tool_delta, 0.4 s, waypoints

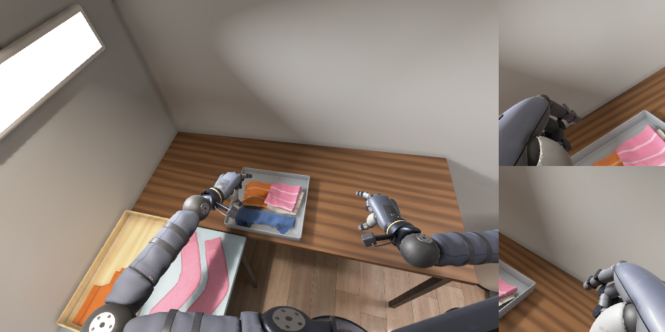R 247 720 357, -24 89 39, 9 -38 92, 62, tips 15 -6 124, 15 99 126, 6 43 74, -10 40 66, -22 39 59. L -111 711 455, 33 91 26, -34 37 -86, 62, tips 15 6 124, 15 -99 126, 7 -43 74, -10 -40 66, -21 -39 60. Base. Camera 972, -11 78 61, 99 14 0

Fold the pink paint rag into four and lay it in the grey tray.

done
